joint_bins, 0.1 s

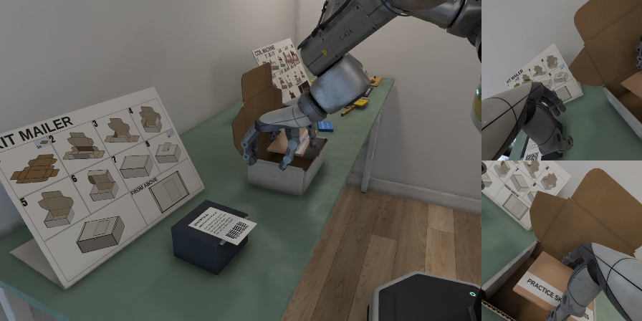R joints 107 24 -101 97 -114 69 -70, 575 69 889, 1 0 -100, 99 -10 1, 96, tips 9 -6 134, 25 108 136, 6 106 135, -11 106 131. L joints 112 78 -123 122 -134 45 -87, 582 297 934, 15 0 -99, -99 -4 -15, 48, tips 13 -18 134, 25 -83 135, 7 -83 135, -12 -84 131. Torso joints 660. Base. Camera 405 978 1282, 30 -84 -45, -94 -33 0

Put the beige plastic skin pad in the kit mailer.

123 124 125 125 123 126 132 199 128 128 128 128 128 128 128 128 128 128 128 128 128 128 128 128 128 128 128 119 128 128 128 128 128 128 128 128 128 128 128 128 128 128 128 128
